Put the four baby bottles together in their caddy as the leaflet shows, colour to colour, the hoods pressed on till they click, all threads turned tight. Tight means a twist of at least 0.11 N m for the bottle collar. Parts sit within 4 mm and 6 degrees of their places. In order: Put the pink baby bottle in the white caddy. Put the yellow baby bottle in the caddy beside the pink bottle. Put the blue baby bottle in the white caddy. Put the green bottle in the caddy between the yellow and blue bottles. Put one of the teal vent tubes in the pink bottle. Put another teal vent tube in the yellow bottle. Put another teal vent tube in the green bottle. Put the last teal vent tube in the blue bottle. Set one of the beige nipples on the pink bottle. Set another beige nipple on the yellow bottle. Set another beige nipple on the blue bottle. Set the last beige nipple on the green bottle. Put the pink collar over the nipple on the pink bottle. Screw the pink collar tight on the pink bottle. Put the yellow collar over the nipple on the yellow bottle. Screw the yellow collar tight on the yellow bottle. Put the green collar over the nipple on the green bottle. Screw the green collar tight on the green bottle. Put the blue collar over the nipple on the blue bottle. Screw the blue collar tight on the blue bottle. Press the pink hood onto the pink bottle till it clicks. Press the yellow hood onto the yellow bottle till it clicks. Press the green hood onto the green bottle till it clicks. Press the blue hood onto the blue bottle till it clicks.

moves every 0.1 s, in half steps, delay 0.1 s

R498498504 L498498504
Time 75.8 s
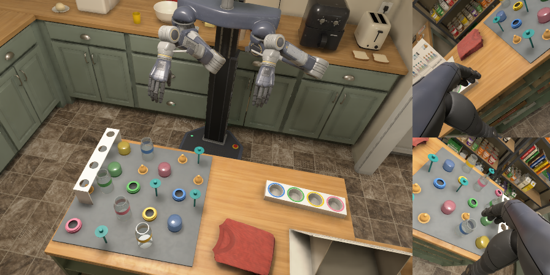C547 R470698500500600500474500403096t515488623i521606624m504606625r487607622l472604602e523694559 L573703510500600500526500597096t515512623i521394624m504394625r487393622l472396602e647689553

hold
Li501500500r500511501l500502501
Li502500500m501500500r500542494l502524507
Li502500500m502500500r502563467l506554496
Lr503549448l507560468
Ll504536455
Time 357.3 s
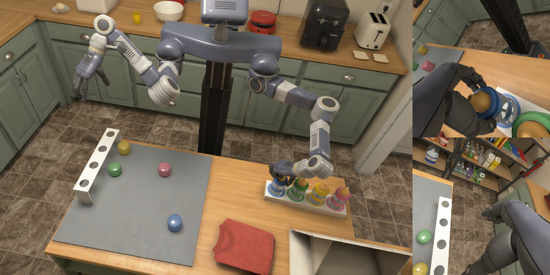C547 R410675468500600500443500418096t515488623i521606624m504606625r487607622l472604602e475669466 L597745427500600500569500427055t515489624i524420625m506419625r490457556l478458551e637690477

L499498502500462500500t500501500i500498500m500498500
L499498502498436499500t500504500i500496500m500495500r500501502l500501502e530504545
L498500504498414499500r500501504
L500500504500402500500t500502500m500498500r500503505l501502505e542506585
L499498502499398502500i499499500r500501506l501501503
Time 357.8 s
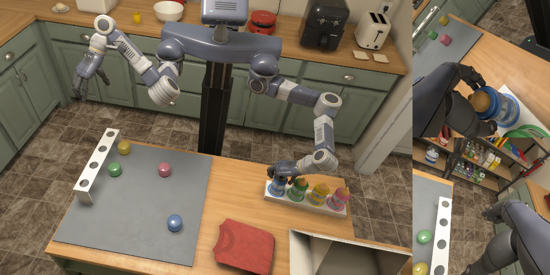C547 R410675468500600500443500418096t515488623i521606624m504606625r487607622l472604602e475669466 L597745427501600500593499464063t515492624i524415625m506414625r490458558l478459552e643692487

L499498502497396501500e532490594
L497500503498396499500r500499503l501501503
L497498503498400499500r500500502e515452573
L497498503497410501500
L499498502497420501500r500501501l500500502e495416526
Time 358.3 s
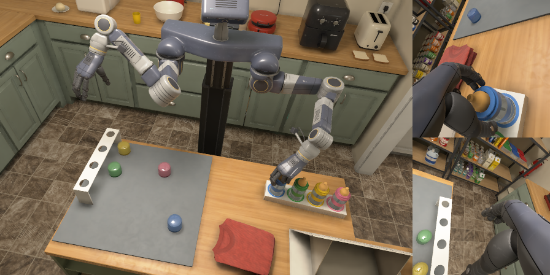C547 R410675468500600500443500418096t515488623i521606624m504606625r487607622l472604602e475669466 L597745428501600501582499557064t515493624i523414625m506414625r490459565l479461558e651686510

L499498502500428500500
L498498504500436500500e486438496
L497500503499442502500e497490497
L499498502499442502500e504520491
L501498503498436499500
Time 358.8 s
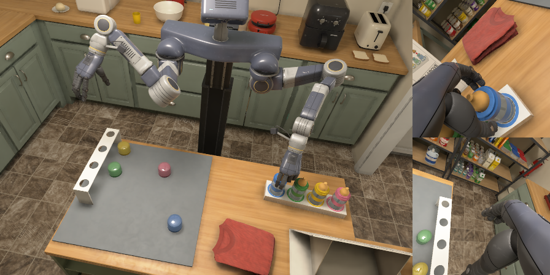C547 R410675468500600500443500418096t515488623i521606624m504606625r487607622l472604602e475669466 L597745428500600501530499596064t515493624i523414625m506414625r490460566l479461560e649670513

L499498502498430499500
L498498499498424499500
L498498499500412500500e477510410
L500498500500402500500
L500498500501396498500e454514384
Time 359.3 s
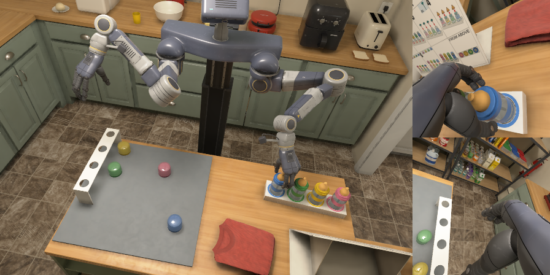C547 R410675468500600500443500418096t515488623i521606624m504606625r487607622l472604602e475669466 L597745428499600500461500592064t515493624i523414625m506414625r490460566l479461560e647674500

L498500504501398498500t500494500i500505500m500505500
L498500505501412498500e448512412
L498498504503432499500t500494500i500505500m500505500e452486436
L500498504503462499500t500495500i500505500m500504500
L500498504t500501500i500505500m500499500
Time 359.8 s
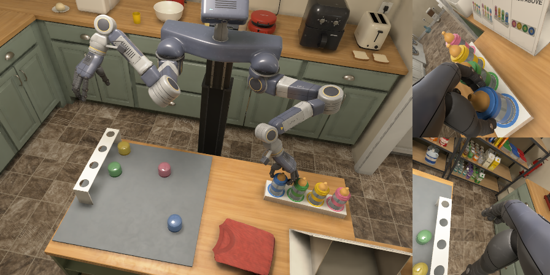C547 R410675468500600500443500418096t515488623i521606624m504606625r487607622l472604602e475669466 L597745427500600499405500532055t515488624i523419625m506419625r490460566l479461560e636676476

Lt501493500i500502500m500502500
Lt501482498i499506499m500507499r500500498l500500498
L499500502t502471495i499511499m500512498r500500497
L499508502i499513498m500513497r500500497l501500497
L499516502500506500500t502472494i499516498m499515497r500500497e500500500
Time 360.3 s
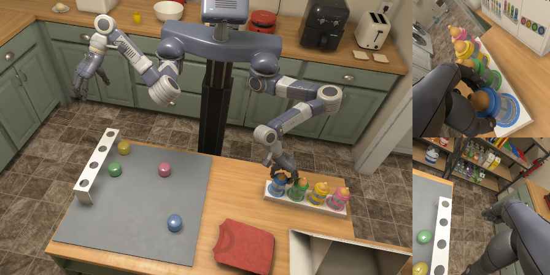C547 R410675468500600500443500418096t515488623i521606624m504606625r487607622l472604602e475669466 L597745428500600500404500527051t515486624i524420625m506419625r490460564l479461558e635675475

L501514503500532500500r500500497l501499497e511492518
L501514503502560501500i499515498r500500497e527488541
L501514503502584501500m500514497r500500497l500500498e542484567
L500514504502598501500r500499497l500500498e551486591
L500514504502604501500e546490602
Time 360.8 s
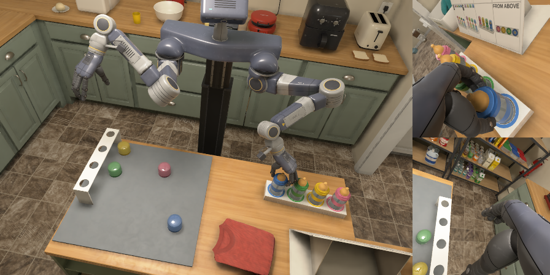C547 R409675469500600500443500418096t515488623i521606624m504606625r487607622l472604602e475669466 L597746427500600499422501563050t515486624i524421625m506420625r490460560l479460554e640672484

L500514504502604501500e537492602
L502514505502592501500i498514498r499499499l500499499e529512590
L502516505502578501500e523522570
L503516503501572503500e510506546
L503516503501566503500i499514498r500499499l500499499
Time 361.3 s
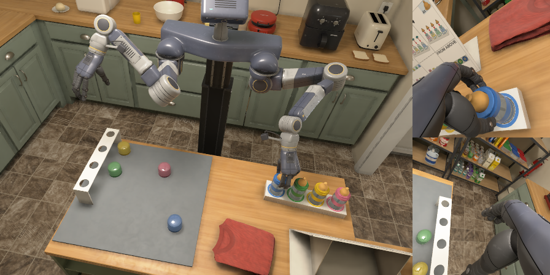C547 R410675469500600500443500418096t515488623i521606624m504606625r487607622l472604602e475669466 L597746428501600500499500600050t515486624i524421625m506421624r490459557l479459552e648670508

L503514503500558500500e504506515
L503514503500556500500e508530510
L504516502502560501500e515564507
L503514503502568501500e515588500
L503514503499572502500e508586488
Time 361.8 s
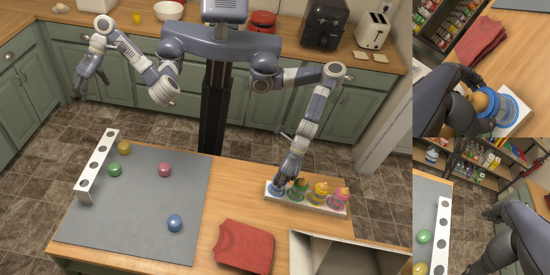C547 R409675469500600500443500418096t515488623i521606624m504606625r487607622l472604602e475669466 L597746427501600500554500584050t515486624i524422625m506421624r490458556l478458551e650675513

L501516503500582500500e498572462
L501514503503596499500e489556433
L502516501502604501500e479542416
L502514501502606501500e470530407
L501514503502606501500e461514403
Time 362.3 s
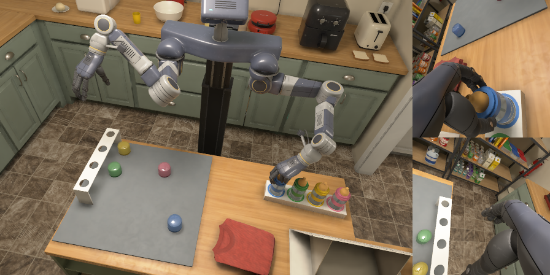C547 R410675469500600500443500418096t515488623i521606624m504606625r487607622l472604602e475669466 L597746428500600500598500518050t516486624i524422625m506421624r490458556l478458551e649691501

L499516502500606500500e454500402
L499514502500596500500e453498415
L499514502501580498500t501473495i499513498m500512498r500499499e456500432
L499508502503554499500t500487498i499506499m500506499r500499500e470496455
L499500502t500501500i499500500m500501500r500501500e484496477
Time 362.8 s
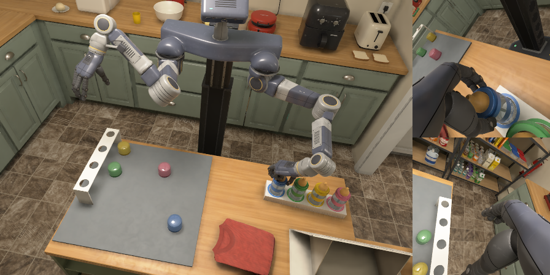C547 R410675468500600500443500418096t515488623i521606624m504606625r487607622l472604602e475669466 L597746428500600499575500434050t516486624i524422625m506421624r490458556l478458551e638691479

L499496502500504500500t500501500i500498500m500498500r500501500
L499498502500498500500t500502500i500497500m500497500
Lt500502500i500496500m500496500
Lt500505500i500494500m500494500r500501502l500501502e498520499
Lt499504500m500497500r500501506l501502503e496536498
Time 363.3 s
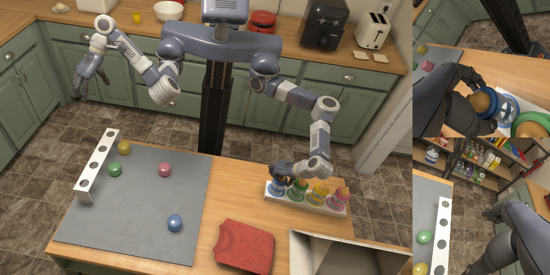C547 R410675468500600500443500418096t515488623i521606624m504606625r487607622l472604602e475669466 L597746427500600500569500427059t516490624i524417625m506417624r490458556l478458551e637691476

L499498502500490500500t499501500i500498500m500499501r500501505l501502505e499542506
L499498502500462500500
L500500504500434500500r500500502
L500498504498412499500r500500502l500500502e539524573
L500498504498398499500r500500502e542518587
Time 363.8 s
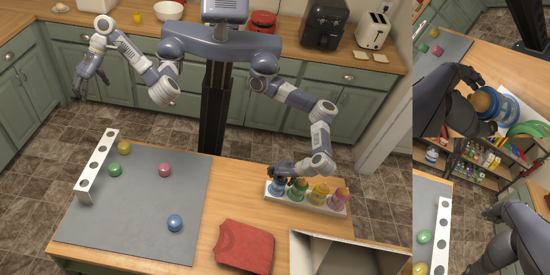C547 R410675468500600500443500418096t515488623i521606624m504606625r487607622l472604602e475669466 L597746427500600500590500456063t515492624i524414625m506415625r490460562l479461557e643700487

L498498504500394500500r500500502l500500502
L497500501499394502500r500500502l500500502e529508590
L497500501497394501500r500500502
L498498504498398499500
L498498504498410499500e512474556
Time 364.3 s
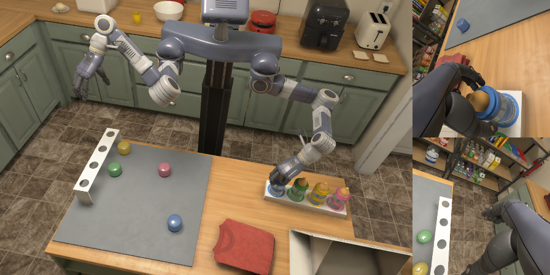C547 R410675468500600500443500418096t515488623i521606624m504606625r487607622l472604602e475669466 L597746427500600501590499544063t515492624i524414625m506415625r490460565l478461559e649702507

L499498502497418501500
L497498501499422502500e508442517
L497498503500426500500
L498500504500426500500
L499500502500422500500
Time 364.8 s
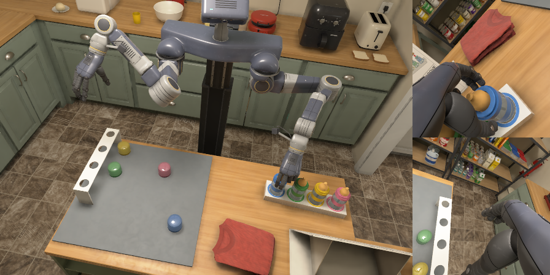C547 R410675468500600500443500418096t515488623i521606624m504606625r487607622l472604602e475669466 L597746428500600500532500595063t515492624i524414625m506415625r490460566l478461560e652690516

L499498502500418500500
Re500500500 L498498499498412499500e484506420
L498498499498402499500
L499498502500400500500t500494500i500506500m500505500e463510389
L499498502501412498500
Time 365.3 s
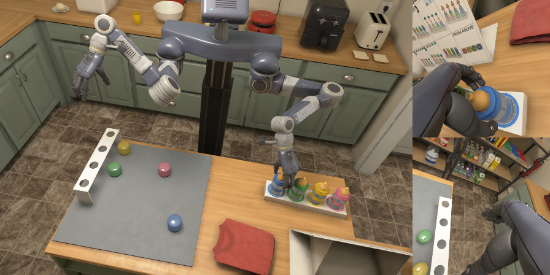C547 R410675468500600500443500418096t515488623i521606624m504606625r487607622l472604602e475669466 L597746428499600500453500588063t515492624i524414625m506415625r490460566l478461560e648691499

L499498502501434498500t500495500i500505500m500505500e460498423
L498500504503464499500t499500500i500505500m500505500
Lt500494500i500503500m500503499
Lt501482498i499507499m500507498r500500497l501500498
Lt502472495i499511499m500511497
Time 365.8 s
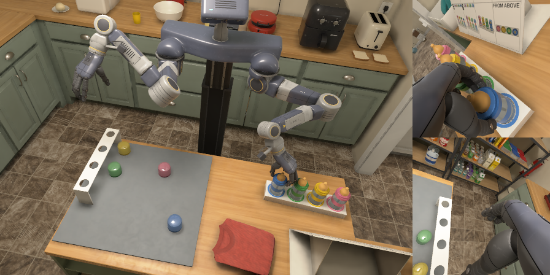C547 R410675468500600500443500418096t515488623i521606624m504606625r487607622l472604602e475669466 L597746427500600500417500555054t515489624i524421625m506420625r490460566l478461560e641692483

Lt502472494i499512498m500512497r500500497l501500497
Lt502470494i499515498m500515497r500500497
L499504502t503461488i498521496m500520494r500500497l500500498
L501514503t503459488i498521496m500521494r500500497l500500498
L501516503500522500500t504458487i498522496m500522494r500500497l500499498e510494518
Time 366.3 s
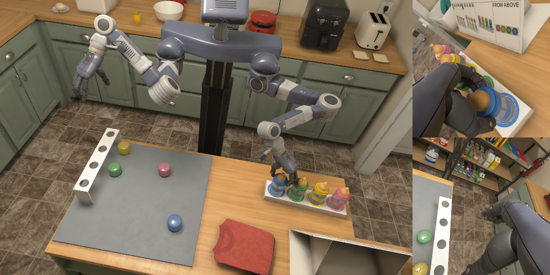C547 R410675468500600500443500418096t515488623i521606624m504606625r487607622l472604602e475669466 L597746427500600500417500555050t515486624i524421625m506421625r490460561l479461556e641692483

L501514503500552500500l500499498e526486549
L501514503502578501500r500499498l500499498e540488582
L501516503502598501500e540488604
L502516505502604501500r499499498l500499498e534488610
L500516504502600501500e520468591
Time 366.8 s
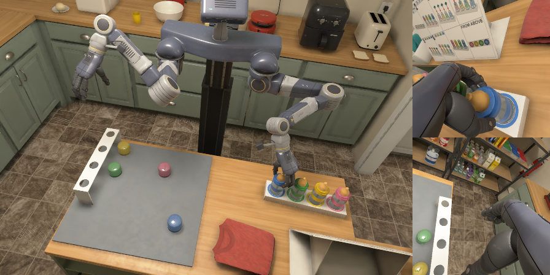C547 R410675469500600500443500418096t515488623i521606624m504606625r487607622l472604602e475669466 L597746427500600500458500591050t515486624i525422625m507421625r491459558l479459553e649688499

L500516504502590501500e508438561
L500516504501574503500r500498499e494424528
L503516503501562503500e492446512
L503516503500558500500e501502507
L503516503500562500500e512556508
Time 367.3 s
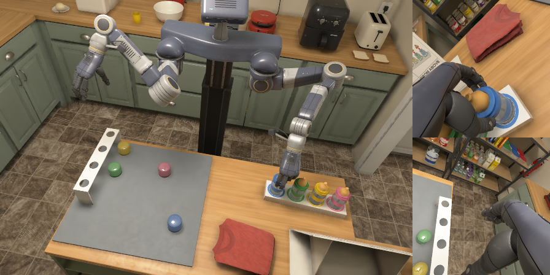C547 R410675469500600500443500418096t515488623i521606624m504606625r487607622l472604602e475669466 L597746427500600500534500594050t515486624i525422625m506421625r490457556l478459551e650672513

L504516506502568501500e512580499
L502516505502572501500e506582483
L500514504502574501500e500566467
L500516504502574501500e492552455
L500518504502564501500e489540451
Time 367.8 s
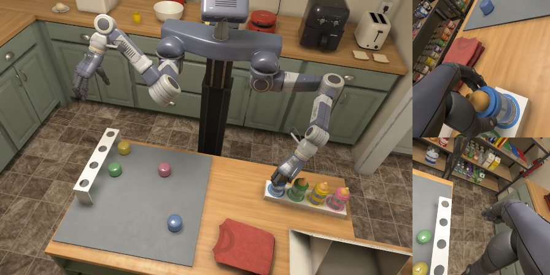C547 R410675469500600500443500418096t515488623i521606624m504606625r487607622l472604602e475669466 L597746427500600499582500557050t517486624i525422625m506421625r490457556l478459551e651687510

L500526504502550501500e490528460
L502528505501558498500e485526451
L502528505501582498500e475516425
L502528505503600497500e463514408
L503526503503606497500e454510404
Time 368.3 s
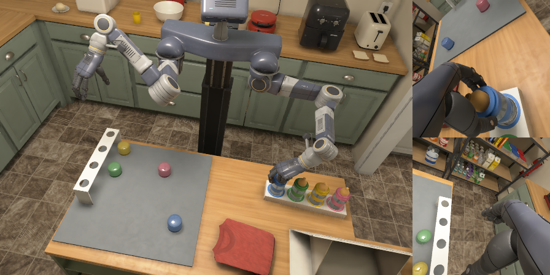C547 R409675469500600500443500418096t515488623i521606624m504606625r487607622l472604602e475669466 L597746427500600498600500499049t518486624i524422625m506422625r490457556l478459551e647692496

L503526503503598499500e453498415
L503524503503584499500e456496432
L505524504503556499500
L503524503501526498500
L503524503501508498500
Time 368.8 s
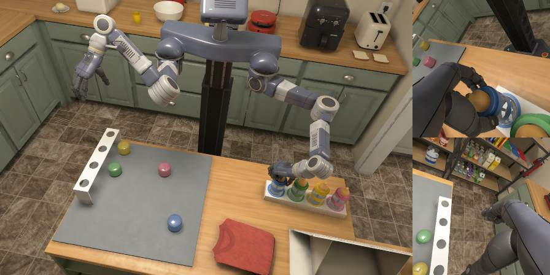C547 R409675469500600500443500418096t515488623i521606624m504606625r487607622l472604602e475669466 L597747427499600500570500429049t520486624i525422625m506422624r490457556l478459551e637691477

hold
hold
L503518503t499461488i498520496m500518495
L503506503t498465491i498517497m500516496
L503500503t499482498i499508499m500508499
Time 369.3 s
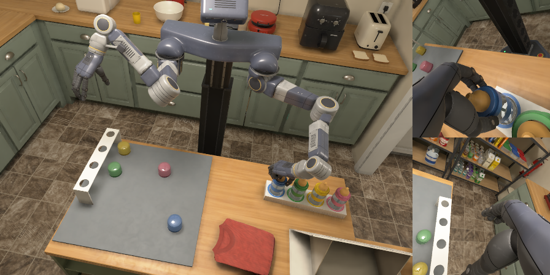C547 R409675469500600500443500418096t515488623i521606624m504606625r487607622l472604602e475669466 L597747427500600500568500426049t520486624i525422625m506422624r490457556l478459551e637691476

L503496503500500500500t501500500i500500501m500501500
L503496503500498500500t501501500i500498500m500499500
L500496504t501502500i500497500m500498500
L498496504500498500500t500502500i500497500m500497500
L498498504t498507500i500493500m500492500r500501502l500501501
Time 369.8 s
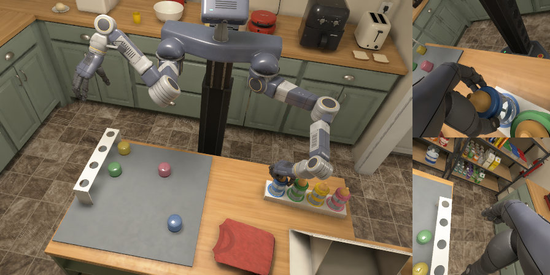C547 R410675468500600500443500418096t515488623i521606624m504606625r487607622l472604602e475669466 L597746427500600500568500427055t520489625i525419626m506420625r490457556l478459551e637690476

Lt497505499i499495499r500501504l501503503
Lt496502499m501497500r500503505l501502505
Lt497499500i499500500r500501506
Ll500500502
Lt499499500r500499503l500500502
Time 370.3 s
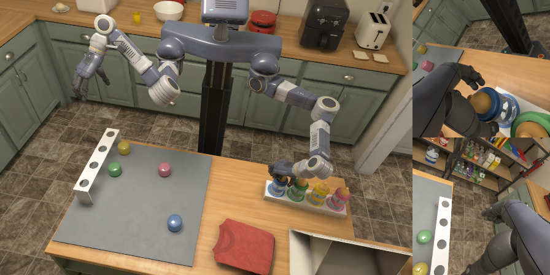C547 R410675468500600500443500418096t515488623i521606624m504606625r487607622l472604602e475669466 L597746427500600500569500427066t516494624i524413625m506413625r490460562l479461556e637690477

L498500504t499499500r500500502
Lr500500502l500500502
hold
Ll500500502
hold
L498494504t500502500i500498500m500498500
L498474504r500501500
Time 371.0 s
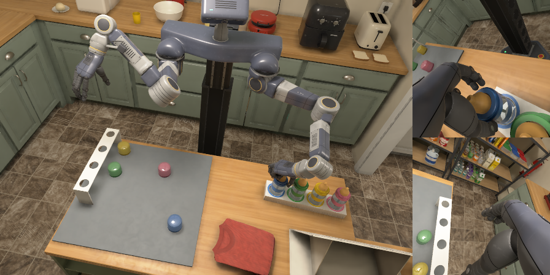C547 R410675468500600500443500418096t515488623i521606624m504606625r487607622l472604602e475669466 L597746428500600500569500427064t515493624i523414625m507414625r490459566l478461560e637690477

Re500500500 L499450502e499474497
L499436502e495454496
L492436503500498500500e495446498
L467456509500496500500e495464498
L439478514500492500500e494482495
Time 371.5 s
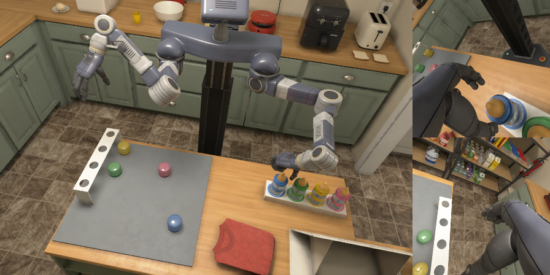C547 R410675468500600500443500418096t515488623i521606624m504606625r487607622l472604602e475669466 L594731428500600500570500428068t515494624i524412625m507412625r490460566l478461560e637680477

L408496518500486500500e492500490
L384504522500480500500e487510481
L372508525499478502500
L369506526499478502500
L369508526499476502500e471506467
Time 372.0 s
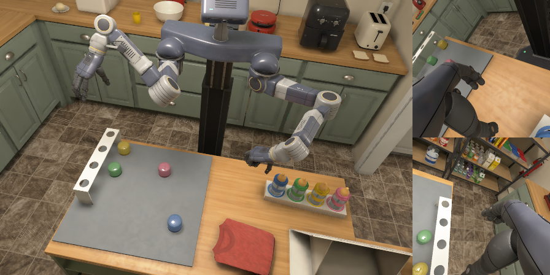C547 R410675468500600500443500418096t515488623i521606624m504606625r487607622l472604602e475669466 L567732433501600500580500440068t515495624i524412625m507412625r490460566l478461560e634681474

L372508525499474502500e464494464
L372508525499474502500e458492461
L372508525499474502500e449492457
L370508524497474501500e439486455
L370508524497474501500e427480453
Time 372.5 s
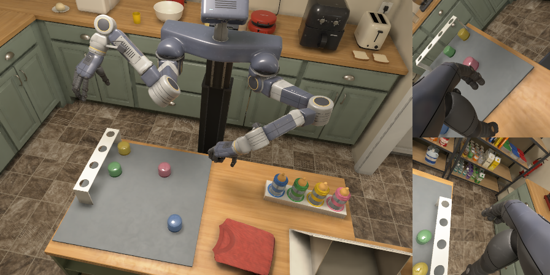C547 R410675468500600500443500418096t515488623i521606624m504606625r487607622l472604602e475669466 L532734439501600501592500461068t515495624i524412625m507412625r490460566l478461560e623679463

L372508525499476502500e415478455
L372508525499476502500e409480459
L371510523499474502500e396476464
L373516523497476501500e388476471
L380528522497478501500e388484480
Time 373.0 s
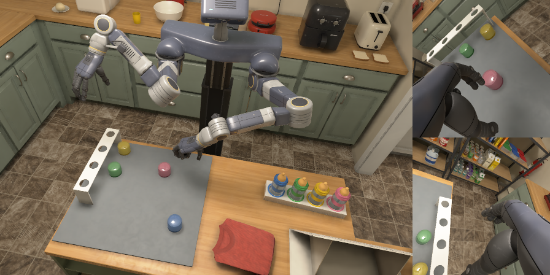C547 R410675468500600500443500418096t515488623i521606624m504606625r487607622l472604602e475669466 L496737445501600501599499483068t515495624i524412625m507412625r490460566l478461560e599673451

L392538521497480503500e391494488
L416552517497482503500e410504494
L443562509499486502500e431516497
L472556505499490502500e460520497
L493540501e484518497
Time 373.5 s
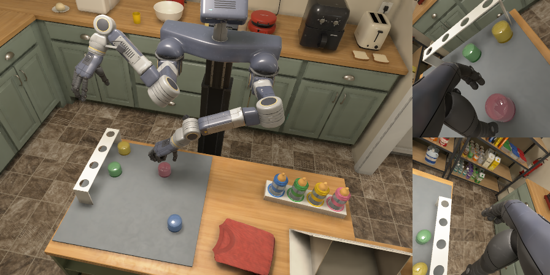C547 R409675468500600500443500418096t515488623i521606624m504606625r487607622l472604602e475669466 L473750450501600501600499499068t515494624i524412625m507412625r490460566l478461560e573671448

L502520501
hold
hold
hold
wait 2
L504500500
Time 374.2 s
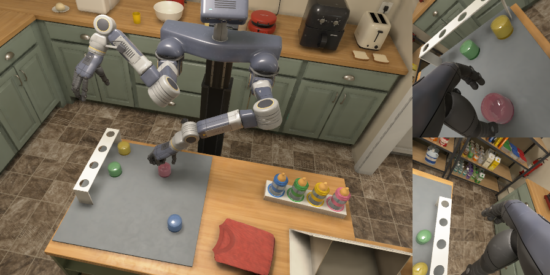C547 R409675468500600500443500418096t515488623i521606624m504606625r487607622l472604602e475669466 L472754450500600500600500500068t515495624i524412625m507412625r490460566l478461560e570674448

hold
hold
L503500503
L501514503
L502530501
L502542501
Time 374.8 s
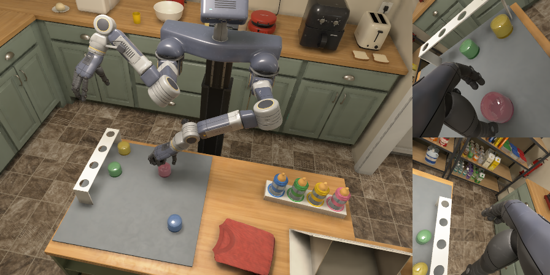C547 R409675468500600500443500418096t515488623i521606624m504606625r487607622l472604602e475669466 L473756449500600500600500500068t515495624i524412625m507412625r490460566l478461560e571674448

L502546501499498502500t500495500i500504500m500504500
L501540503t500494500i500505500m500505500e487520499
L501526503t500494500i500505500m500505500e491508500
Lt500495500i500505500m500505500e496506500
Lt500496500i500505500m500505500
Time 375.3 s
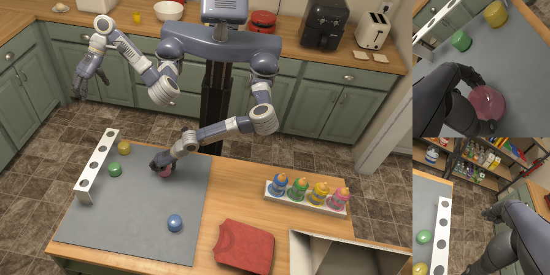C547 R409675468500600500443500418096t515488623i521606624m504606625r487607622l472604602e475669466 L473767449500600500600500501058t515489624i523417625m507417625r490460566l478461560e568680447

L504498502t500501500i500505500m500505500
Lt500496500i500501500m500501500
Lt500487499i500503500m500503500r500499498l501499498
L501500503t501479497i499507499m499506499r500500497
Lt501480497i499509499m499509498r500500497l501500497
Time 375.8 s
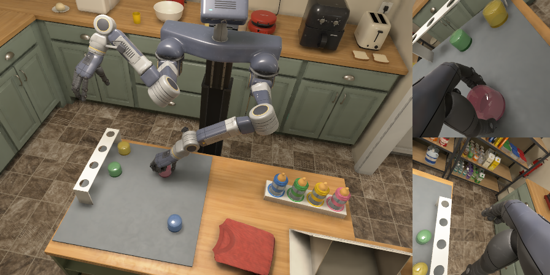C547 R409675468500600500443500418096t515488623i521606624m504606625r487607622l472604602e475669466 L473767449500600500600500501053t515487624i524420626m507420625r490460565l478461559e568680447

Lt502480496i499512498m500512497r500500497l501500497
L501486503t501480497i499513499r500500497
L502466501500498500500r500500497l500500498
L506438501500492500500i499511499r500500497l500500498
L513410501500488500500e517430512
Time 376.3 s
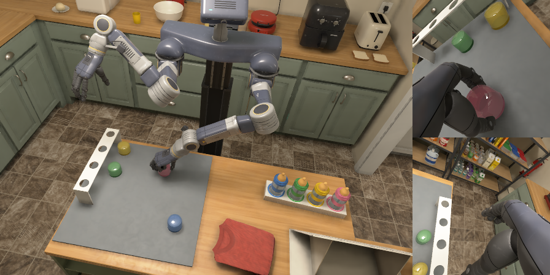C547 R409675468500600500443500418096t515488623i521606624m504606625r487607622l472604602e475669466 L473764449500600500600500502048t515485624i523422626m507422625r490460560l479460555e569678447

L524398500498484499500r500499498l500499498
L537402497500482500500
L552412493502484501500e566462515
L569426489501484498500t502480496m499509498r499499499l500499498e586490508
L581442486501482498500e596512506
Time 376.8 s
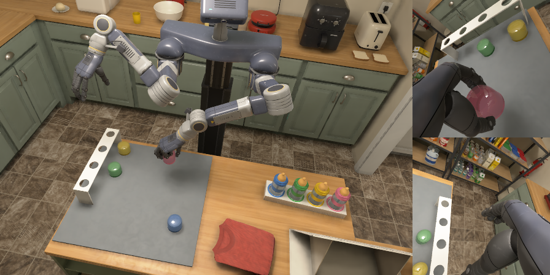C547 R409675469501600500443500418096t515488623i521606624m504606625r487607622l472604602e475669466 L480738448499600500599501516048t515484624i523422626m507422625r491459558l479459553e580659452

L591456484500480500500e603528510
L602472483500480500500r500499499e610548515
L613484479501478498500e614558525
L620492478501476498500e614562539
L622496479500476500500e612562553
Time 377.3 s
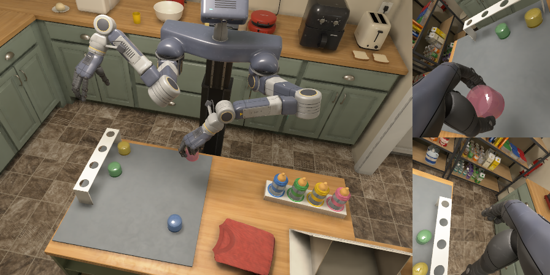C547 R410675468501600500443500418096t515488623i521606624m504606625r487607622l472604602e475669466 L507728443500600500594500535048t515484624i523422626m506422625r490458556l478459551e609667457

L623496477500476500500e600552565
L624496478501474498500
L624496478501474498500
L622496479500474500500e570518591
L622496479501474498500e561510594
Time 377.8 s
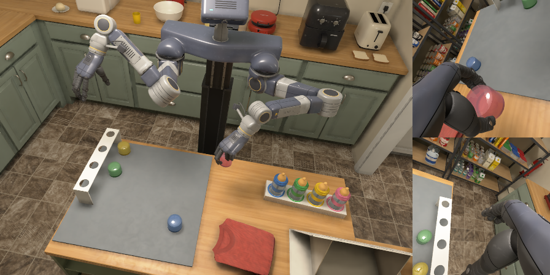C547 R410675468500600500443500418096t515488623i521606624m504606625r487607622l472604602e475669466 L541726436500600499582501557048t515484624i523422626m506422625r490458556l478459551e637679477

L623494477503474499500e547510590
L623494477500474500500e534516584
L622496479500474500500e526516578
L622496479501474498500e520512571
L622494479501476498500e514510561
